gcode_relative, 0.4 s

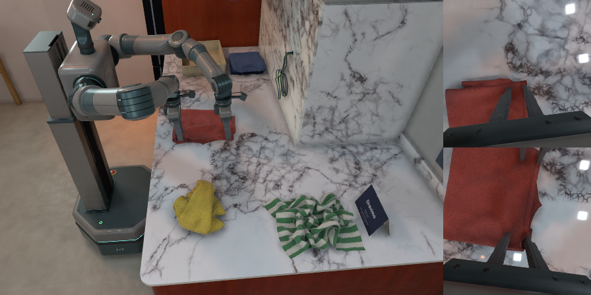R 430 -227 23, 9 0 -100, 0 -100 0, 40. L 644 -232 17, 10 0 -99, 0 -100 0, 32. Base. Camera 534 -1387 959, 5 75 -66, 100 -7 -1

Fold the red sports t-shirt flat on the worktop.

T1 G91 G1 X-0.4 Y0.2 Z0.3 A0.0 B0.0 C0.0 S33.8
T2 G91 G1 X0.8 Y0.0 Z-0.1 A0.2 B0.0 C0.0 S25.8
